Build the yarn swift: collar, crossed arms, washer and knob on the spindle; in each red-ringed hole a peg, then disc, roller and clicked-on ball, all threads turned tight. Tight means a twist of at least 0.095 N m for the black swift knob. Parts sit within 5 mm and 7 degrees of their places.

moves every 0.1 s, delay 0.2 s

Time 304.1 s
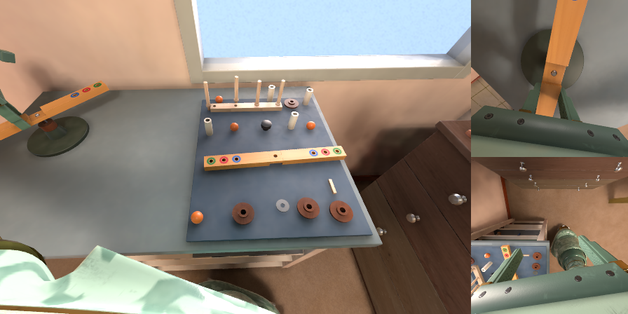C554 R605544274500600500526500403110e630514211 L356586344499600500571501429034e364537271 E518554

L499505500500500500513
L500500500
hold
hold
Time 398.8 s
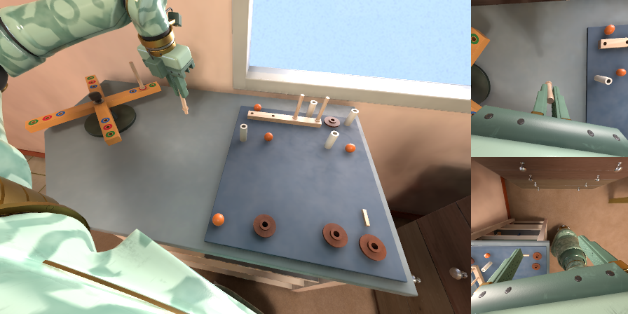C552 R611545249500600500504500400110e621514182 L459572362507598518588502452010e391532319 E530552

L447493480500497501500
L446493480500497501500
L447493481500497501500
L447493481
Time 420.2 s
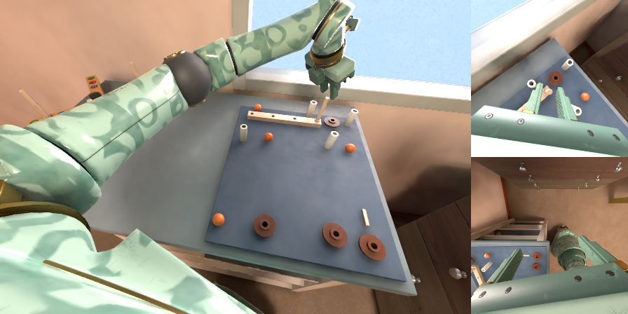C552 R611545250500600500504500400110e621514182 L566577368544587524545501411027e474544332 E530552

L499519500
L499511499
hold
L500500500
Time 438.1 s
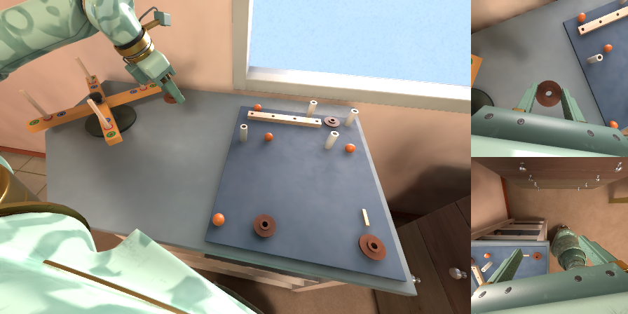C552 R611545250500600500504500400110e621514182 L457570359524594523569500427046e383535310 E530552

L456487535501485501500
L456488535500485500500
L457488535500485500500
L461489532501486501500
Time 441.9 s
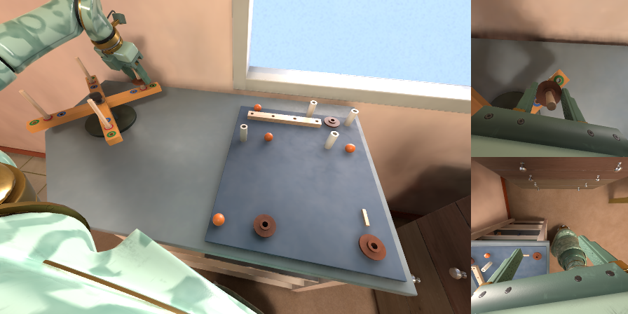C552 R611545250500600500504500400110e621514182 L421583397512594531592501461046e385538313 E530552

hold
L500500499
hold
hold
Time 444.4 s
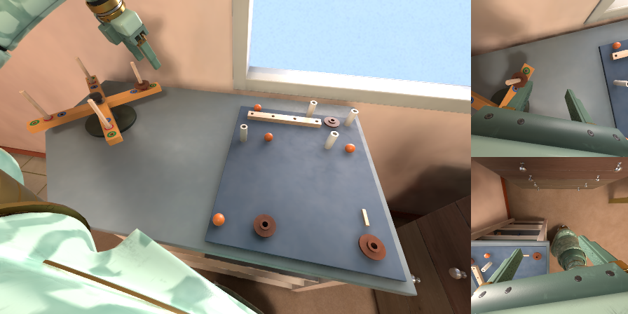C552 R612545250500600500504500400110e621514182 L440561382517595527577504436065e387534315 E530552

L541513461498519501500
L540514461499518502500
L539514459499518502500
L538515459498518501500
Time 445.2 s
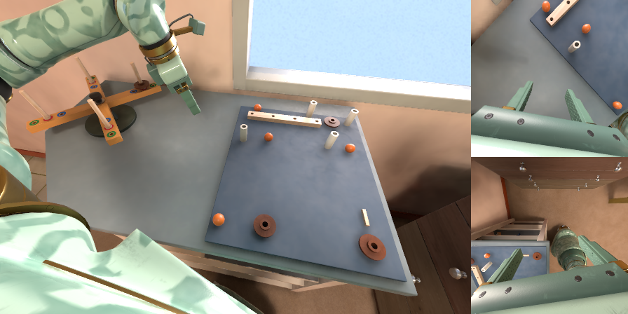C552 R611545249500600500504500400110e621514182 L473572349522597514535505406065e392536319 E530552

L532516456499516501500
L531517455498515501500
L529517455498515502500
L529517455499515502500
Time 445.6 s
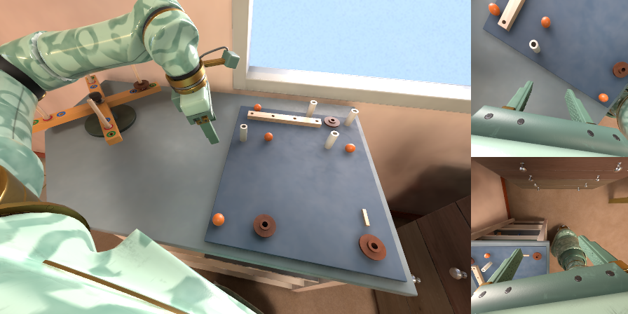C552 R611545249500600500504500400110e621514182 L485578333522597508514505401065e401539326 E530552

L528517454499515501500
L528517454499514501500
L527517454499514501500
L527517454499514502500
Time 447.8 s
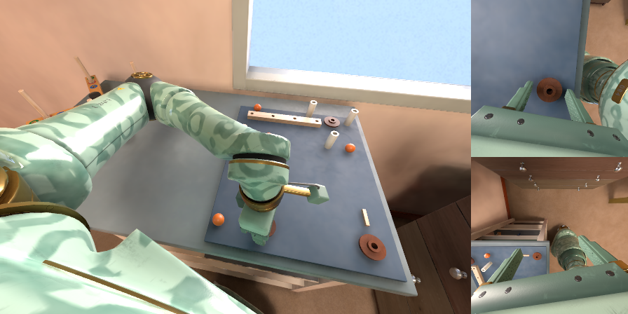C552 R611545249500600500504500400110e621514182 L514601284517598494461501408065e451556336 E530552

L500499499500500500472
hold
hold
L500500500
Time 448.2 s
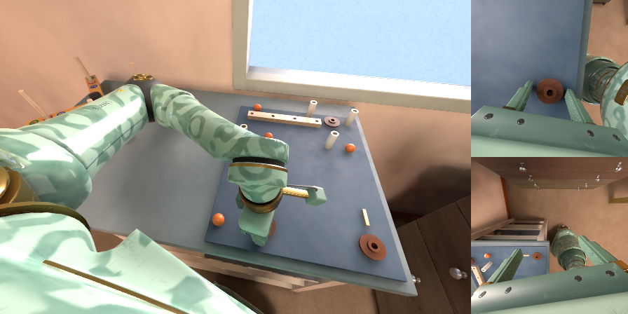C552 R611545249500600500504500400110e621514182 L514603284517598494461501408055e450556336 E530552

hold
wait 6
L498490502
L495481507500497500500
L487479522500491500500
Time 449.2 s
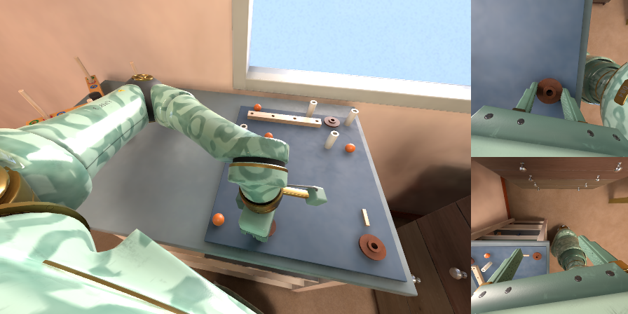C552 R611545249500600500504500400110e621514182 L514603284517598494461501408046e450556336 E530552

L479483538500484500500
L475485546500481500500
L473485548500480500500
L474485548500481500500
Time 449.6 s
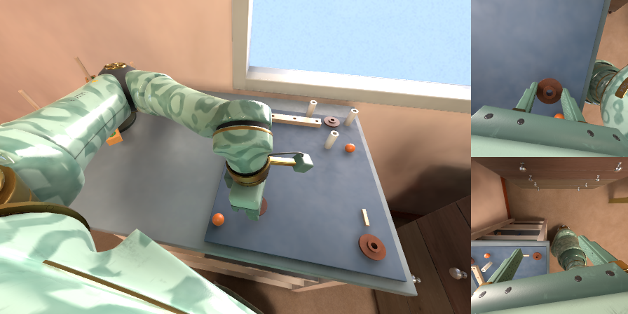C552 R611545249500600501504501400110e621514182 L509596292518598496472501404046e440551337 E530552

L474485548500480500500
L473486547500480501500
L473486545501480501500
L472486542501481500500
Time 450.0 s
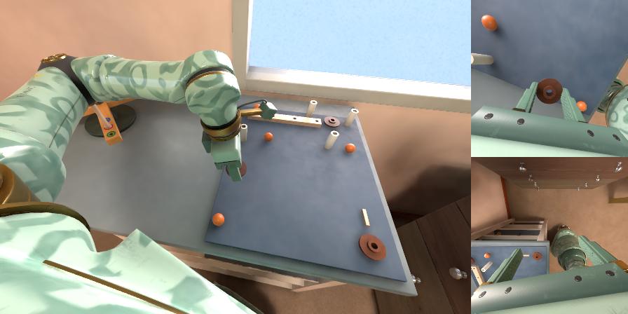C552 R611545249500600500504501400110e621514182 L497589315518598501505500400046e419546334 E530552

L471486538501481500500
L469486534500481500500
L468486529500481501500
L467486525500481501500
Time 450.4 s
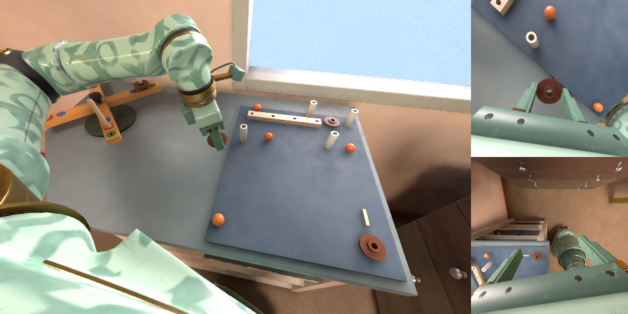C552 R611545249500600500504500400110e621514182 L485584333517598506532501405046e405542328 E530552

L465486521501480501500
L464486517501480500500
L462486513500481500500
L461486509500481500500
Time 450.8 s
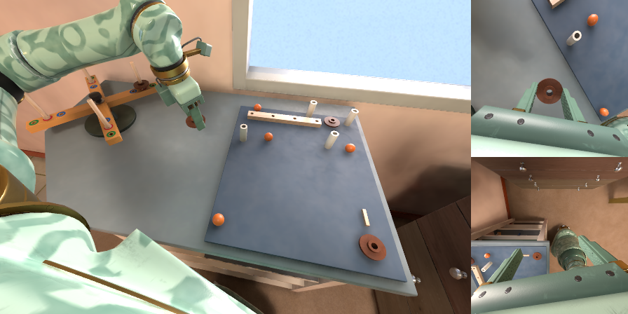C552 R611545249500600500504500400110e621514182 L471578343514598511558501418046e395538322 E530552

L460486505500481501500
L459487501500481501500
L458486498500480501500
L457486495500481500500
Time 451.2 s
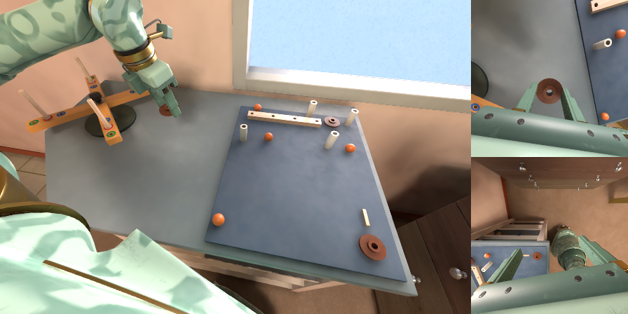C552 R611545249500600500504500400110e621514182 L455572347510598514578501437046e385535312 E530552

L456486493500481500500
L455486492500481500500
L455486491499480501500
L455486491499480501500
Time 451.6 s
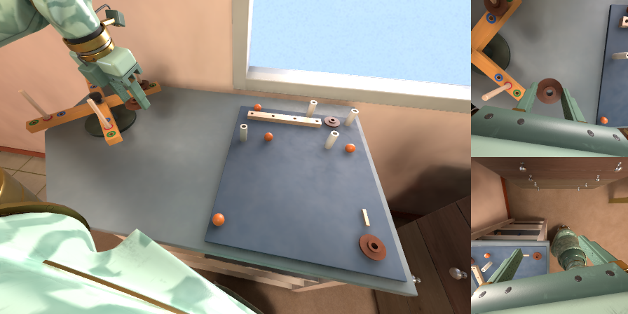C552 R611545249500600500504500400110e621514182 L437566345506598517592501461046e375532299 E530552

L457488492500481501500
L466496493500485500500
L478503496500490500500
L489504498
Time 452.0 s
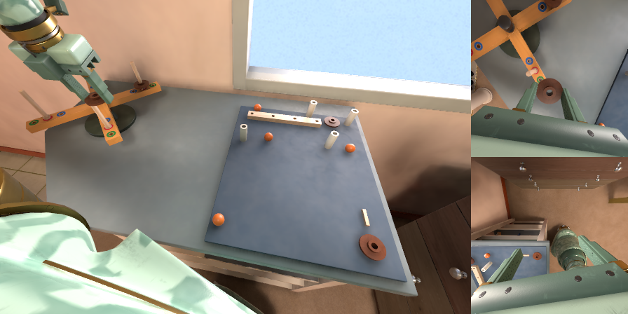C552 R611545249500600500504500400110e621514182 L419561342501598518599501488046e369530284 E530552

L496502500
hold
L500500500
hold
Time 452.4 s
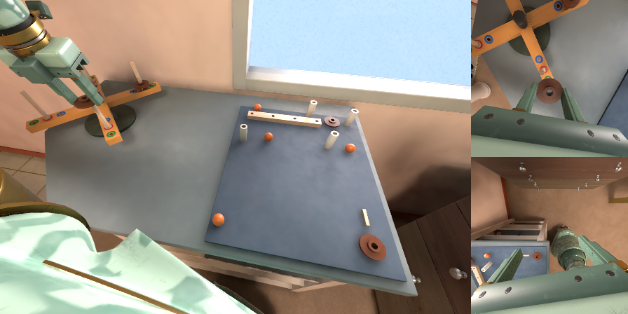C552 R611545249500600500504500400110e621514182 L414563341500598518600501494046e367529279 E530552

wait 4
L494500507e501503504
L489500514500499500500
L488502518
L489504516
L493506510
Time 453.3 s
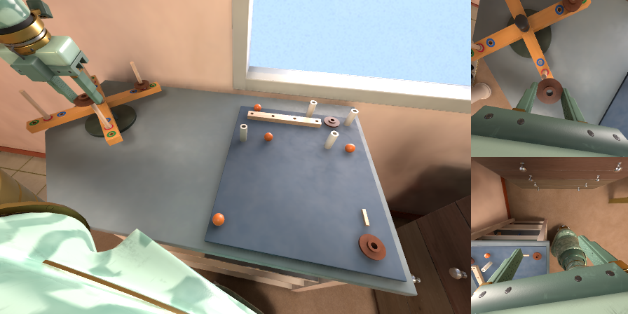C552 R611545250500600500504501400110e621514182 L412563344500598517600501495046e368530280 E530552

L497507503
L500508500
L500508499
L500505500
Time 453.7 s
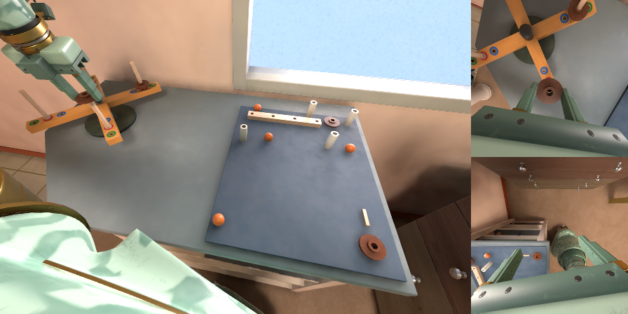C552 R611545249500600500504500400110e621514182 L409565349500598517600501495046e368530281 E530552

hold
hold
L500507499
L500515499
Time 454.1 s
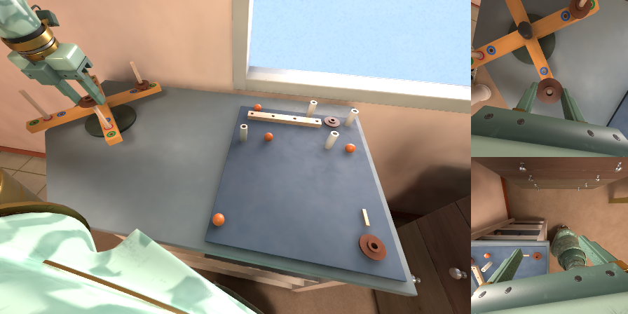C552 R611545249500600500504500400110e621514182 L409568349500598517600501495046e368530281 E530552

L500521499
L500524498
L500524498
L500522499
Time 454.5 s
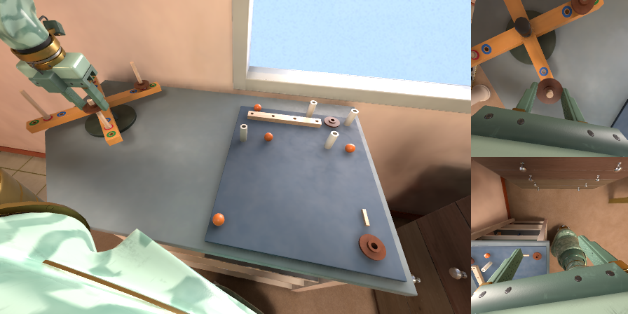C552 R611545250500600500504500400110e621514182 L410573349500598517600501495046e368531280 E530552

L500520500
L500516500e500504500
L500509500e499505499
L500503500500500500516
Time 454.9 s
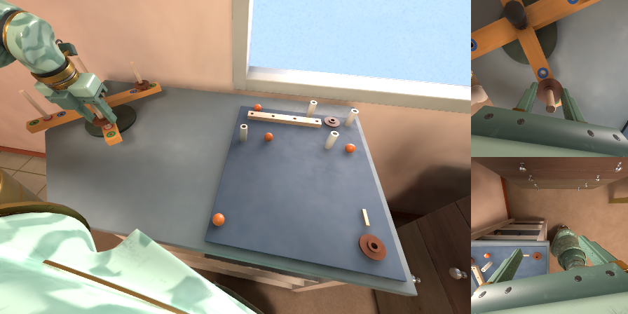C552 R611545250500600500504500400110e621514182 L410583348500598517600501494046e367531279 E530552

hold
hold
hold
L499500499
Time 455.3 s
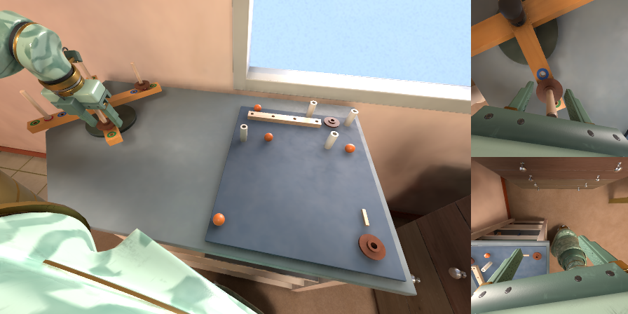C552 R612545250500600500504500400110e621515182 L410586348500598517600501495062e367533279 E530552

hold
hold
hold
L500488500
L501475500
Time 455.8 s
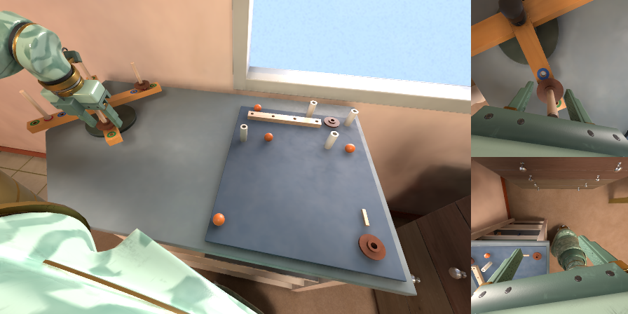C552 R612545250500600500504500400110e621515182 L410586348500598517600501494062e367533279 E530552

L502461499
L505452500500501500500
L516451502501503500500e505497518
L530459505502505499503e509502529
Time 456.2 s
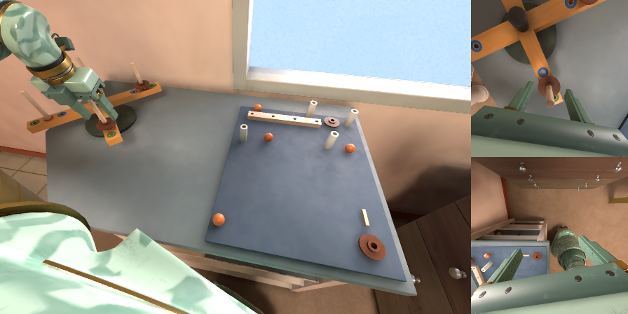C552 R612545250500600500504500400110e621514182 L410577348500598518600501495062e367531279 E530552

L544475507503506498500
L552492508504507498500
L556503508505508498500
L557507508505509497500
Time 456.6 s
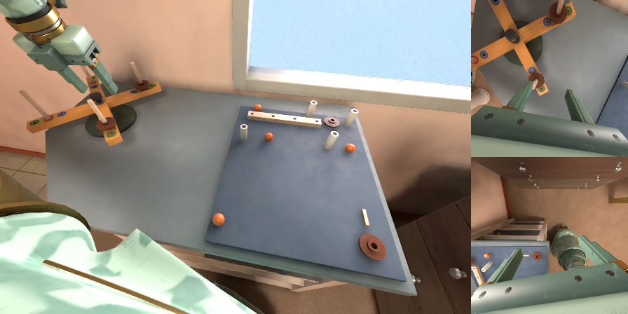C552 R611545250500600500504500400110e621514182 L418561350502598520600500490065e371531290 E530552

L557509509504509497500
L556509509504508497500
L557509509505508497500
L557509508505508497500
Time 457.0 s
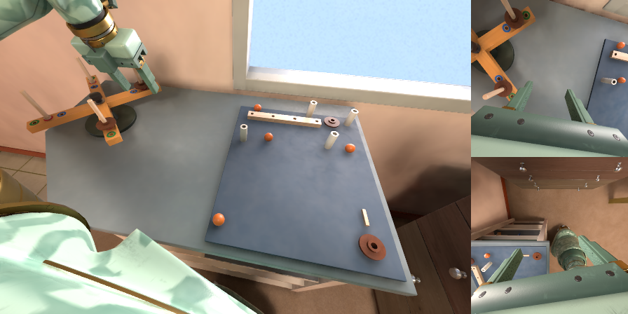C552 R611545250500600500504500400110e621514182 L445562353508596526597498477065e379533305 E530552

L556509508505508497500
L556508508505508497500
L557508509505509497500
L557509508505508497500
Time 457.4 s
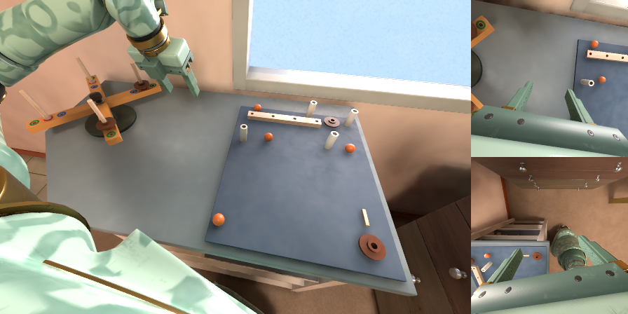C552 R611545250500600500504500400110e621514182 L468566356515594531594496466065e392536320 E530552

L557509508505508497500
L557509508505508497500
L556509509506509498500e542505516
L556509509506509497500
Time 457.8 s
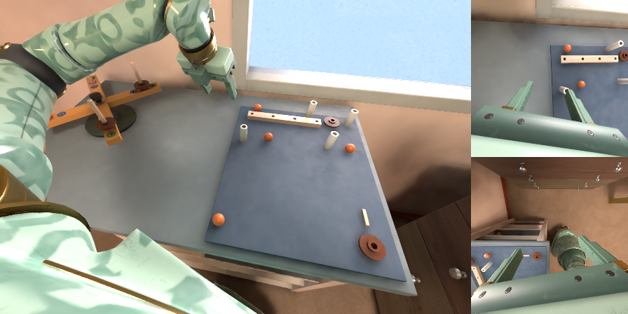C552 R611545250500600500504500400110e621514182 L492570360523591534589495455065e410540331 E530552

L557508509505508497500
L557509508505508497500
L556508508506508497500
L556509508506509497500
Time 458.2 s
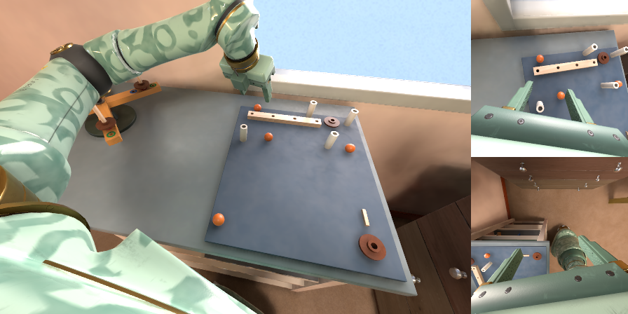C552 R611545250500600500504500400110e621514182 L516573363530588537583495444065e428543337 E530552

L557508508505509497500e544502500
L557508509505508497500e544500497
L556507509506508497500
L556508508506508496500e545501492
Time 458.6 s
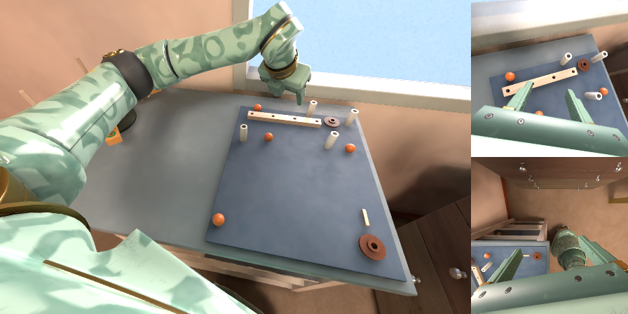C552 R611545250500600500504500400110e621514182 L536577365537585538576497435065e447545338 E530552

L556509508506508496500e545499489
L555510509505508497500
L548520508505507497500
L538530506505506497500
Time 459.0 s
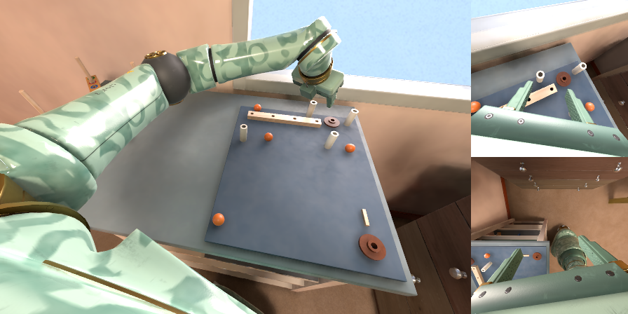C552 R611545250500600500504500400110e621514182 L563581368545580539567499426065e466545335 E530552

L522532505
L509527503
L502516502
hold
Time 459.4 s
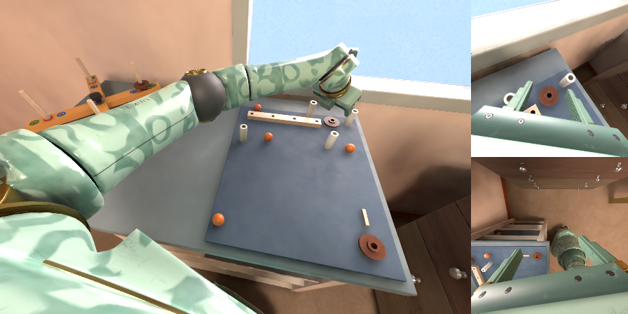C552 R611545250500600500504500400110e621514182 L579591370551577539560500420065e482550327 E530552

hold
hold
L499500500
hold
hold
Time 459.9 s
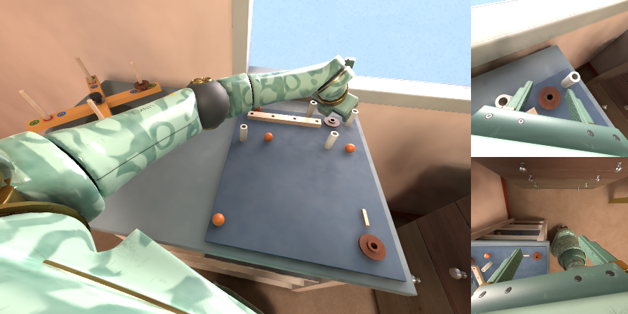C552 R611545250500600500504500400110e621514182 L580595371551576539560501420065e483552326 E530552

hold
L500505496
L500511493
L500515494
L500514498
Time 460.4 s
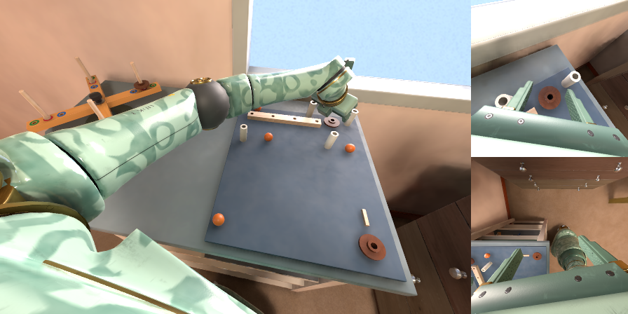C552 R611545250500600500504500400110e621514182 L580596370551576539560501420065e482553326 E530552

L500510499
hold
hold
L499500500500500500472
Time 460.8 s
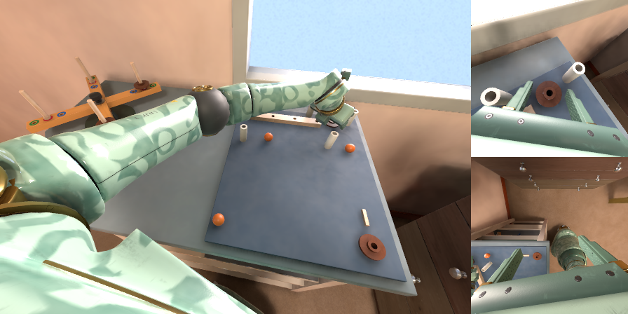C552 R611545250500600500504500400110e621514182 L580602369551576539560501420065e483556325 E530552

L499500500
hold
hold
hold
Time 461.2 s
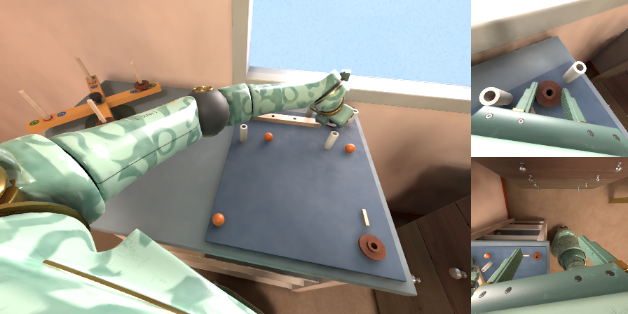C552 R611545250500600500504500400110e621514182 L580602369551576539560501420046e483556325 E530552

hold
L500488499
L497475500
L488462502500499500500
L476457503500497500500
L461462505500494500500
